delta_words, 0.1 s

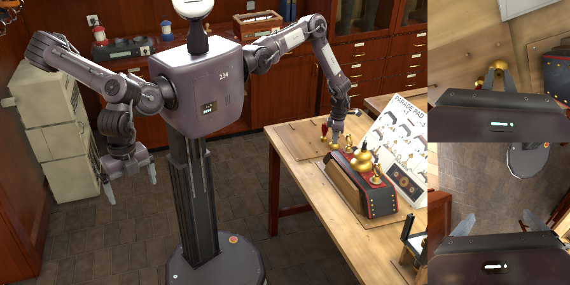R -265 653 753, 0 100 0, 81 0 59, 110. L 493 1023 1448, 0 100 0, -17 0 -99, 20. Base. Camera 1061, -4 57 82, 100 7 0

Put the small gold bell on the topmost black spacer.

R right 0 tipaway 0 L up 22 near 2 tipaway 0 close 20 B500500500
